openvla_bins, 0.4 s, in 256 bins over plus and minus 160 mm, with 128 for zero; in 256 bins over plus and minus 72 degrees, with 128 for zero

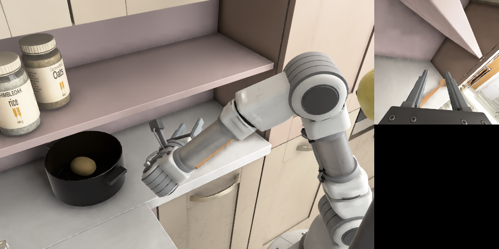R 11 2 897, 26 -44 86, 87 -27 -40, 42. Camera 1597, 1 -80 -60

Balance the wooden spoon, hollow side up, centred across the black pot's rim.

165 133 161 128 129 156 134
